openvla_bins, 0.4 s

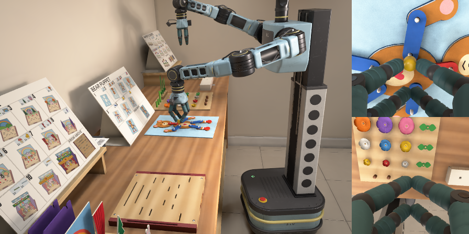R 47 -437 1696, 10 93 36, 10 -37 92, 0, tips 19 -5 130, 19 8 130, -19 7 130, -19 -7 130. L 20 4 1399, 8 92 39, -92 -9 39, 11, tips 19 13 131, 19 -14 131, -19 -6 130, -19 7 131. Base. Camera 1343, -7 -93 -37

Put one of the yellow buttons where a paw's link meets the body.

128 128 128 128 128 128 0 128 128 128 128 128 128 128 128 128 128 128 128 128 135 131 128 128 128 0 128 128 128 128 128 128 128 128 128 128 128 128 128 128 128
